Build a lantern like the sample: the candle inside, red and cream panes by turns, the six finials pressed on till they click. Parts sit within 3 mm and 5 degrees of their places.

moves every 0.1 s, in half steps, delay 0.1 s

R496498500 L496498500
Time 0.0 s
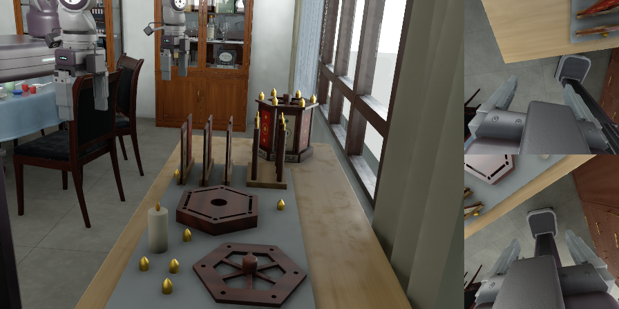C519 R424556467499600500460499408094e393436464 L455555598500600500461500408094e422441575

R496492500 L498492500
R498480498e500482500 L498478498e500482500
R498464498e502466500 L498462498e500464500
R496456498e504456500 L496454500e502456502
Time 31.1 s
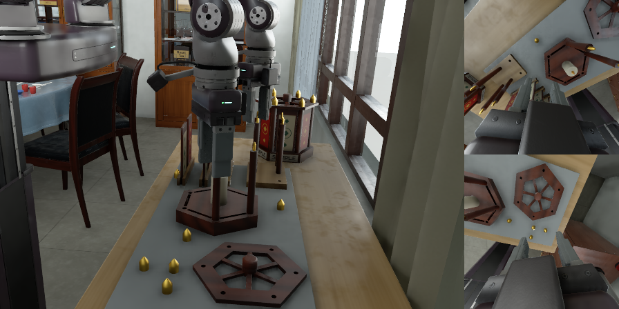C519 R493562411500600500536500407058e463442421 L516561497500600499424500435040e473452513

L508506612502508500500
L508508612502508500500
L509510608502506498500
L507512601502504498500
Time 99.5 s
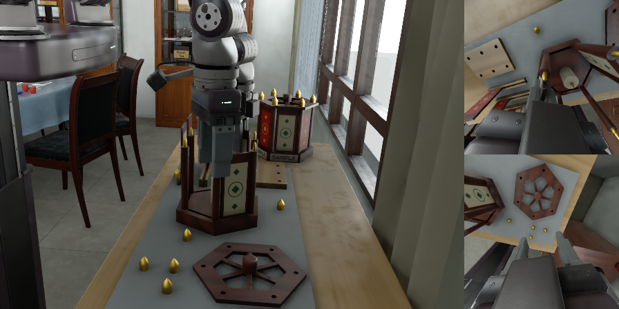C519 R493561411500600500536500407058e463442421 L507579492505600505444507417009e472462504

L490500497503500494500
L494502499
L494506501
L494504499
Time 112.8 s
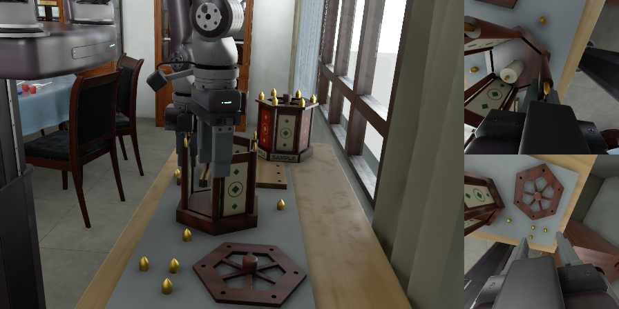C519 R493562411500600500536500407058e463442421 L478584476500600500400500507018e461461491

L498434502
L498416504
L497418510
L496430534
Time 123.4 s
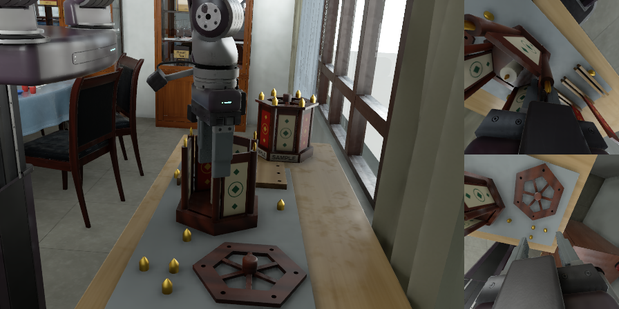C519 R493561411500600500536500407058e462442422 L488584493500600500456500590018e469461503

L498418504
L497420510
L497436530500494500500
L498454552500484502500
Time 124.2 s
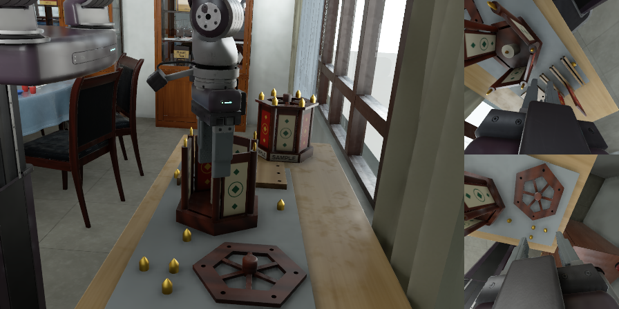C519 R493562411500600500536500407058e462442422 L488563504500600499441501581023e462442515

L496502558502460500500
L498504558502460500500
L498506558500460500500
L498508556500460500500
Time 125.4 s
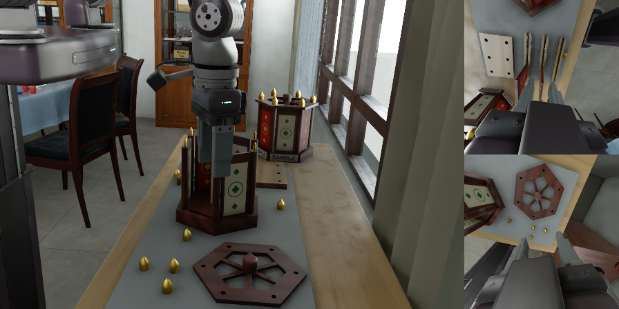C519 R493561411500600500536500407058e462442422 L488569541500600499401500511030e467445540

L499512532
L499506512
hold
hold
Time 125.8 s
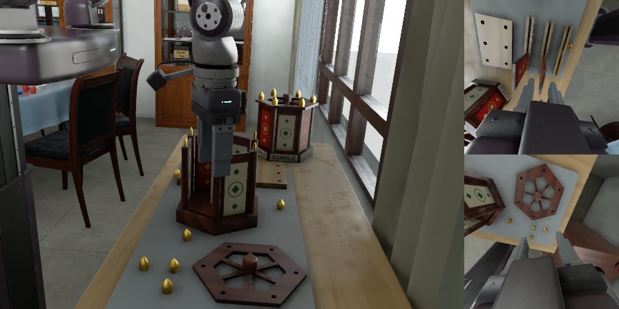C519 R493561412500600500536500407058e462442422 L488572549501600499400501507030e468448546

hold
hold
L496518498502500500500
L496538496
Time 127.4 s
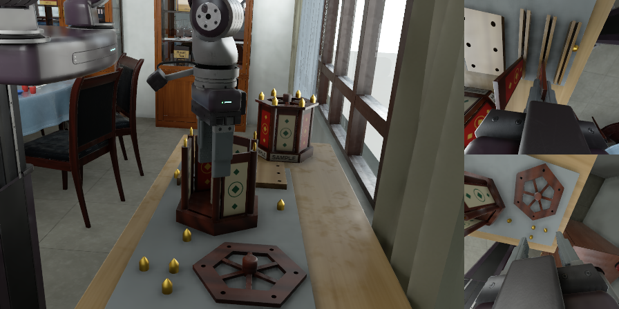C519 R493561412500600500536500407058e462442422 L487588548500600500400500507009e475462546

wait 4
L498498500
hold
hold
L498476500
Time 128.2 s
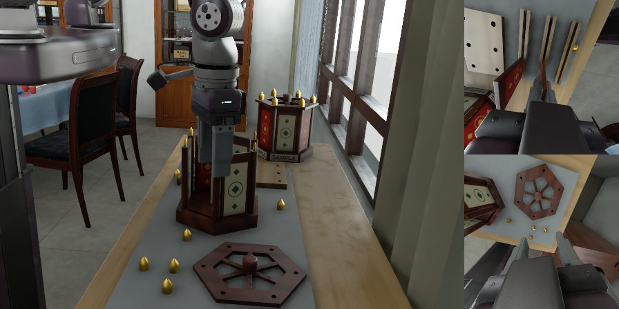C519 R493561412500600500536500407058e462442422 L487588548500600500400500507009e475462546

L496456498
L491452487
L485462472
L473470447500498502500
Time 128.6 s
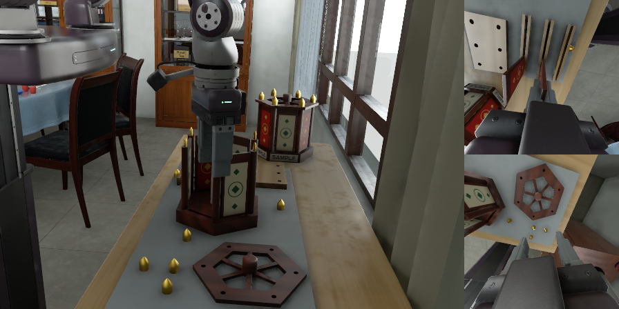C519 R493561412500600500536500407058e462442422 L486580546501600500400501507009e472455545

L464478424500492502500
L457482409500482500500
L456484405500474500500
L458486405500468500500
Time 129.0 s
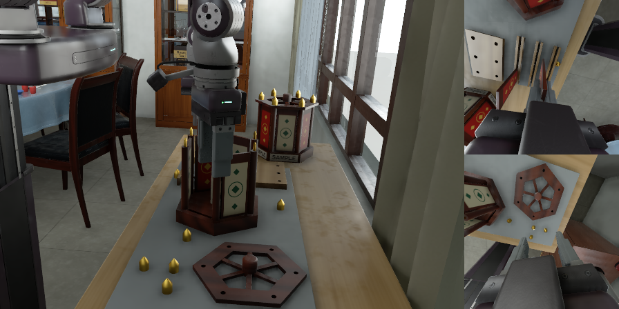C519 R493561412500600500536500407058e462442422 L480576533500600500400500501009e468450533

L462488407500464502500
L468486408500462502500
L472484406500462500500
L474484407498462500500
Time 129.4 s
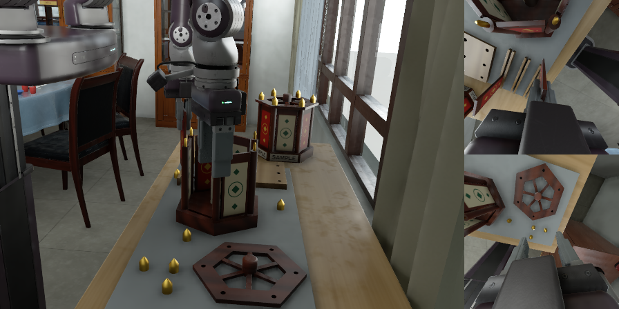C519 R493561411500600500536500407058e462442422 L471574511500600501404500473009e465447515

L476486403498462502500
L480486401498462502500
L486488402498462500500
L495488399498462500500
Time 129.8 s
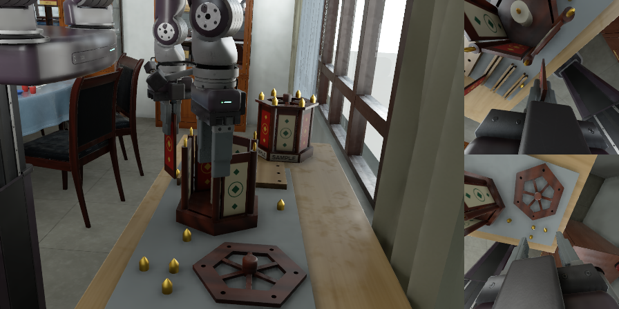C519 R493561411500600500536500407058e462442422 L466571491500600501414501448009e460445498

Re498502500 L501488398498462500500e415524503
L511490397500462500500
L520488404504458498500
L540486408505458494500
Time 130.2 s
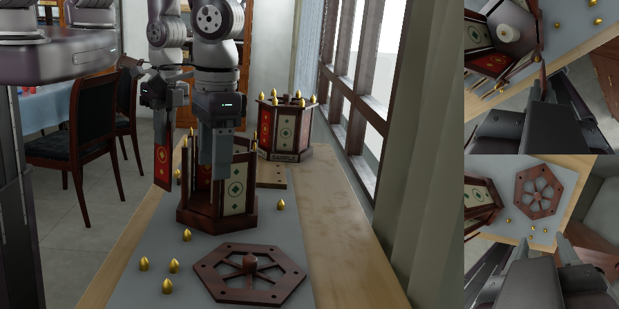C519 R493562411500600500536500407058e462443422 L466571471498600499429498430009e453447489

L553504421500470498500
L568520451498484500500
L575530480498492500500
L562534503
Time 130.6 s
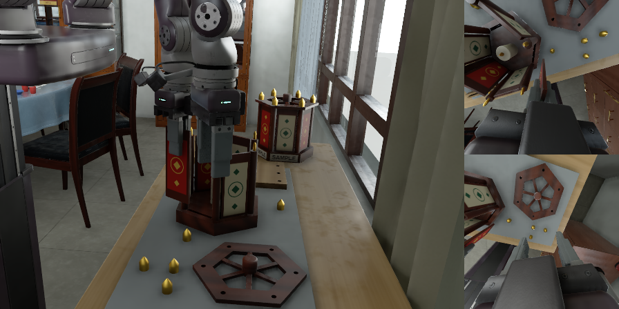C519 R493562411500600500536500407058e462443422 L477572457499600501444500417009e451455486

L541532514
L519522512
L505510507498500498500
L500504502
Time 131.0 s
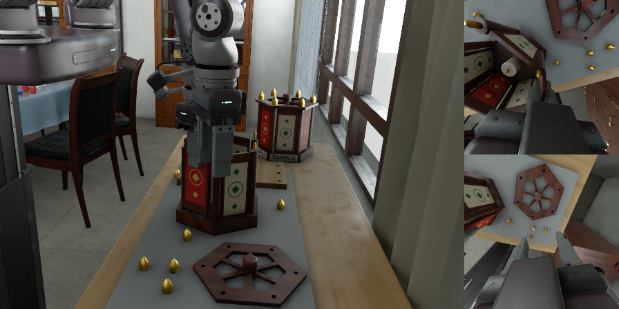C519 R493561412500600500536500407058e462442422 L485578459500600500444500417009e458463486

hold
hold
hold
hold
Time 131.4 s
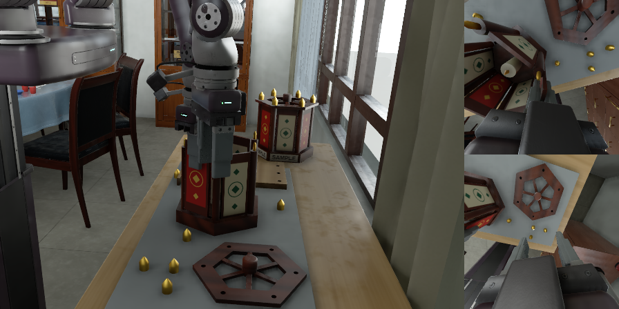C519 R493562411500600500536500407058e462442422 L485578458500600500444500417009e458463486

hold
hold
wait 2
L501498506498500500500
L503498510496500502500
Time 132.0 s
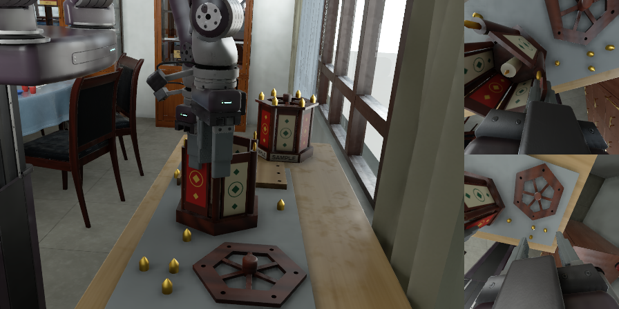C519 R493562411500600500536500407058e462442422 L485578458500600500444500417009e458463486

L503500510494500501500
L505500511494500501500
L505500511494500501500
L501498512494500503500
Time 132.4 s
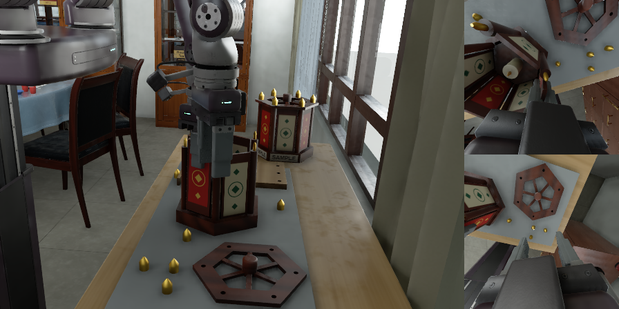C519 R493562411500600500536500407058e462442422 L487579460499600496444496417009e459463488

L499498512494500501500
L501498512492498501500
L501502510494498499500
L499504506
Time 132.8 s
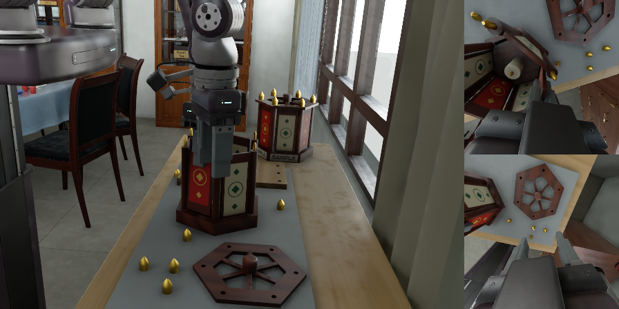C519 R493562411500600500536500407058e462442422 L487579462498600491445491417009e461462491

L500504504
L499502506498500498500
L499500508
L499498510
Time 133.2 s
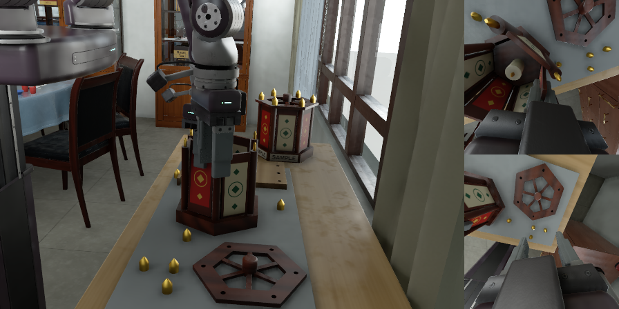C519 R493562411500600500536500407058e462442422 L487580463499599490445491417009e461463492

L501498510
L501498510
L499500508
L495500508
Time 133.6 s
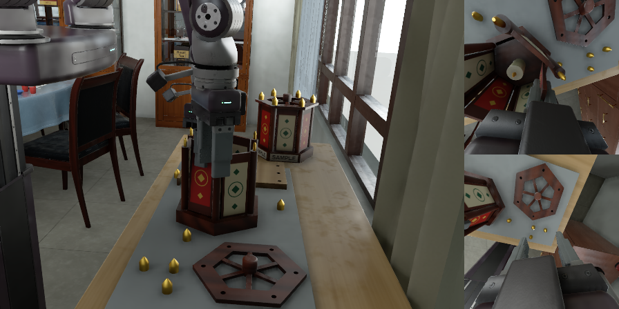C519 R493562411500600500536500407058e462442422 L488580464498599488445489417009e461463493

L495502506504502498500
L496504502508502499500
L496506498510502501500
L498506496508500499500
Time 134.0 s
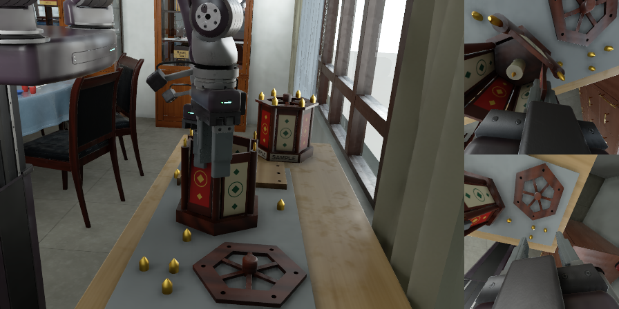C519 R493561411500600500536500407058e462442422 L487580464498600491445491417010e461463492

L498506496506500499500
L498506496506500499500
L498506496506500499500
L496506496506500497500
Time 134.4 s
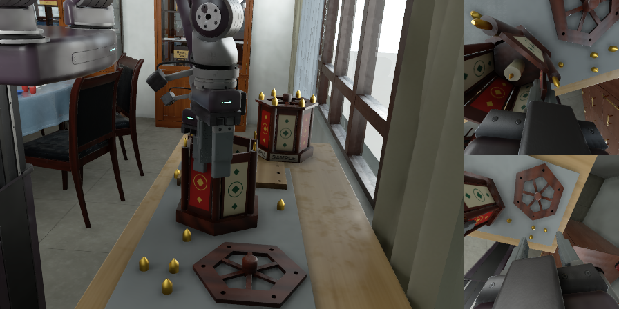C519 R493562411500600500536500407058e462442422 L487582462498600495444495417009e461465490

L496506496506500497500
L494506495506500497510
L496504498504500496509
hold
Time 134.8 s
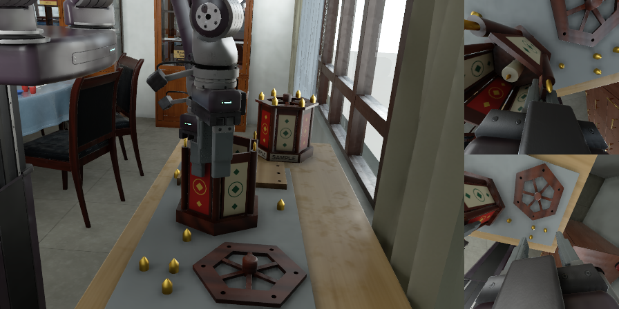C519 R493562411500600500536500407058e462442422 L487583461500600499445499417014e460467487

hold
hold
hold
hold
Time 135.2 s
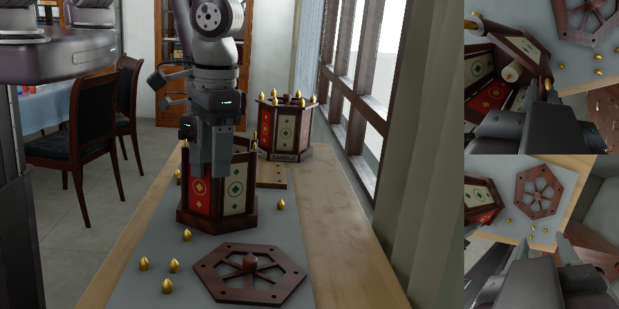C519 R493562411500600500536500407058e462442422 L487584461501600500445501417018e460467486

hold
L498498504
hold
hold
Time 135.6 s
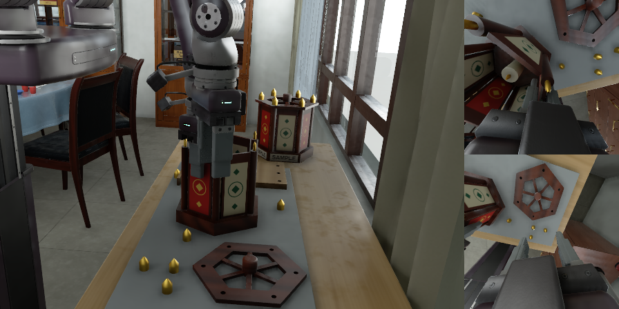C519 R493562411500600500536500407058e462442422 L487584461501600500445501417018e460467486

hold
L498468502
L498436502
L498418504
L499420512500500502500
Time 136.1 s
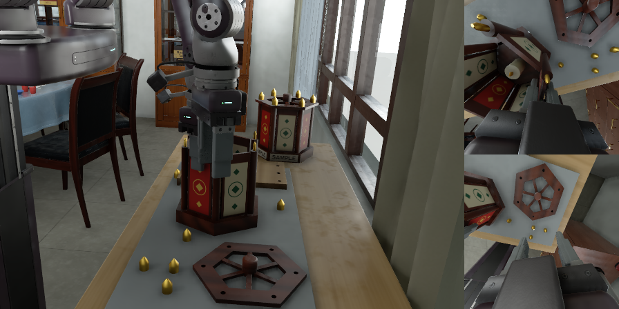C519 R493562411500600500536500407058e462442422 L487578461501600500445500417018e458462488

L504434535500502502500
L510452559500506502500
L511470582500518502500
L514480594500528502512
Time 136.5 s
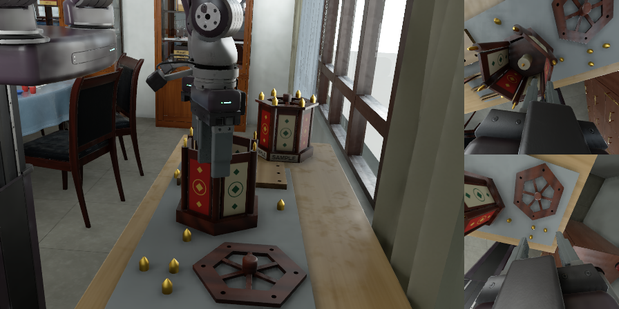C519 R493562411500600500536500407058e462442422 L488564467501600499443500418018e457451494

L514490596502536502500
L513494590502540500500
L513498586502540500500
L513502586502540500500
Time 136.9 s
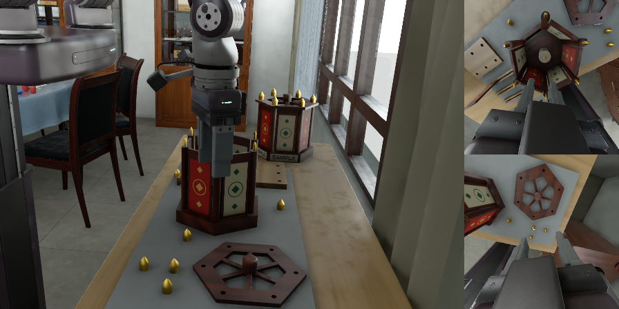C519 R493562411500600500536500407058e462442422 L492562485500600499425499434030e460446505

L513506586500540500500
L511508586500540498500
L511510588502540498500
L511512586502540498500
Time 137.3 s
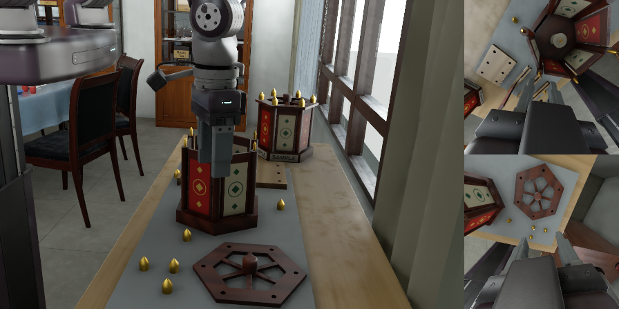C519 R493562411500600500536500407058e462442422 L495563502500600498410499457030e463445515

L511514586500540500500
L511514586500540500500
L511514588502538498500
L511516590502536498500
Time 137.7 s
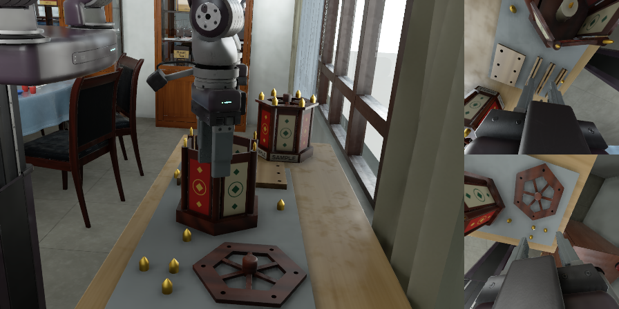C519 R493561411500600500536500407058e462442422 L498566520499600498401499485030e467447526

L510518596502530498500
L512518598502520498500
L509518585502510498500
L507516565
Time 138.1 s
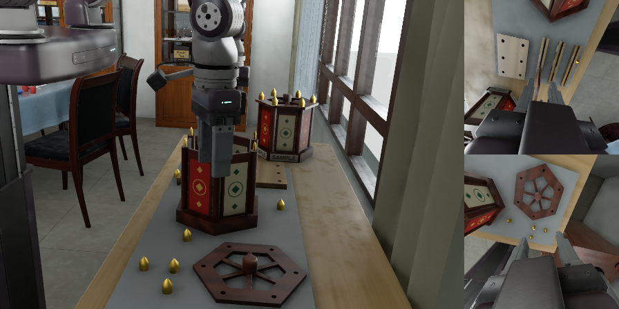C519 R493561411500600500536500407058e462442422 L501570539500600499400500506030e470450538

L502510536
L501504512
L496502500
L496500500
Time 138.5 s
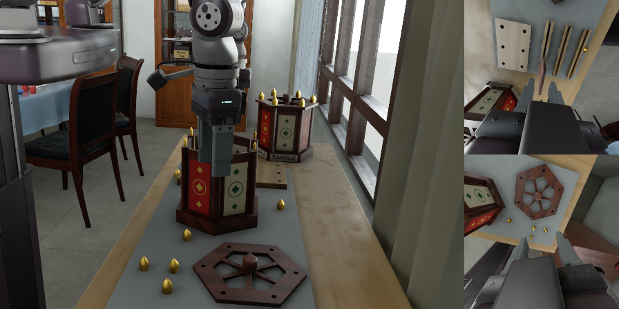C519 R493561412500600500536500407058e462442422 L503572548500600499400501507030e471453543

hold
hold
L496518500
L496538500
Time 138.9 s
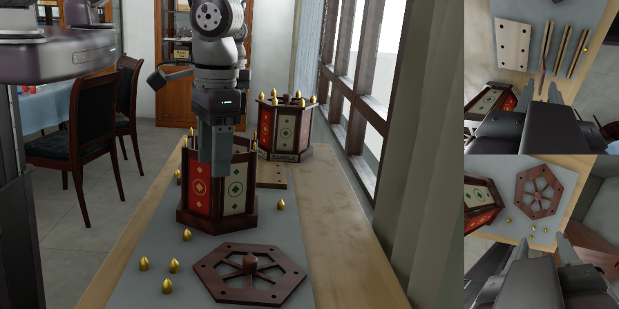C519 R493561412500600500536500407058e462442422 L503572547501600500400501507030e471453543

L496554500
L498556500
L498548500
L498536500
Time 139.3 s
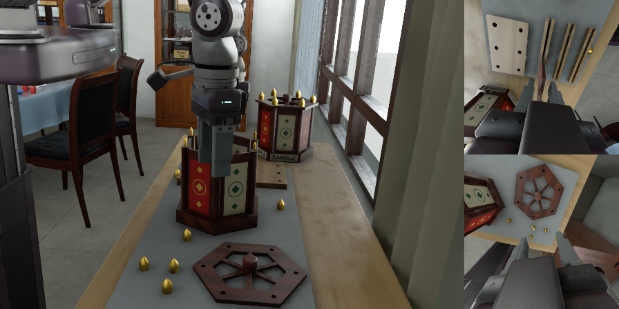C519 R493561412500600500536500407058e462442422 L502583547500600500400500507030e475461544

L498520500
hold
hold
L496498500500500500470
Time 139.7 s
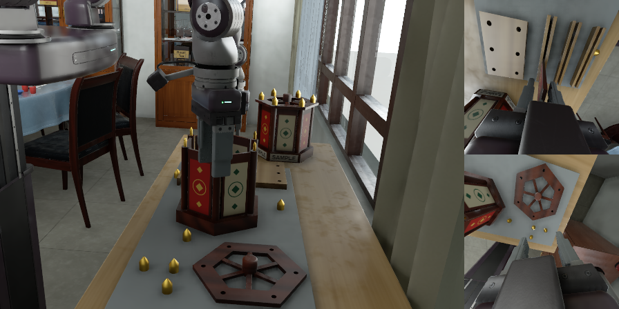C519 R493561412500600500536500407058e462442422 L502588547500600500400500507030e476466544

hold
hold
L498498502
hold
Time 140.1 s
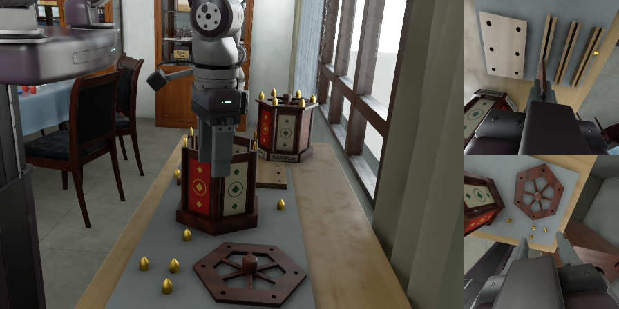C519 R493561412500600500536500407058e462442422 L502588547500600500400500507009e476466544

hold
L498498500
hold
hold
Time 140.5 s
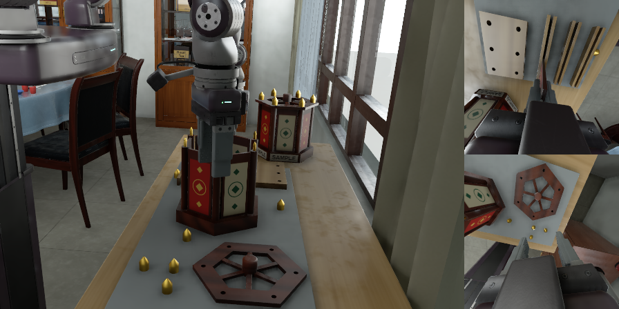C519 R493561412500600500536500407058e462442422 L502588547500600500400500507009e476466544

hold
hold
L498498498
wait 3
L498476500
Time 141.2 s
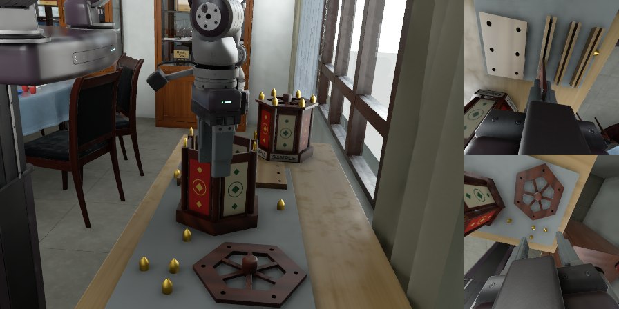C519 R493561412500600500536500407058e462442422 L502588547500600500400500507009e476466544

L498456498
L503450490
L512456477
L531462455
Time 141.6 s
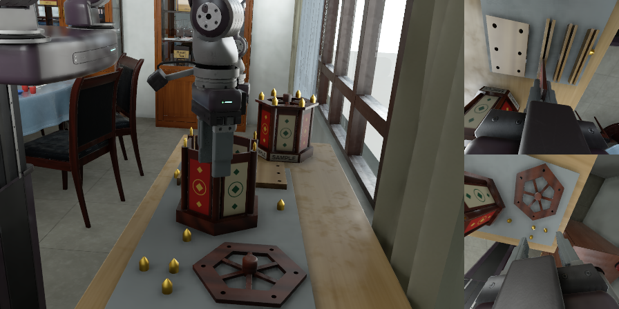C519 R493561412500600500536500407058e462442422 L502582547501600500400501507009e474460543

L547466435
L555470421
L557472416
L557474414
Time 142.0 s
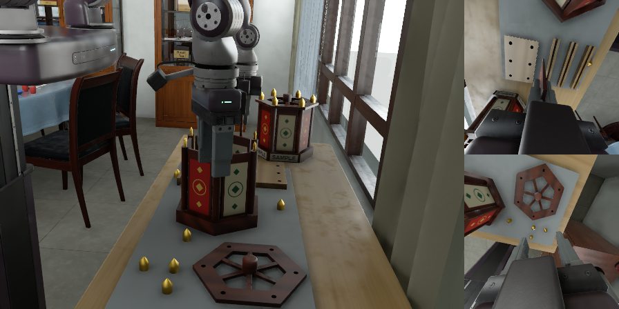C519 R493561412500600500536500407058e462442422 L510575536500600500400500507009e475457534

L557474414
L557476414
L557478414
L554480411
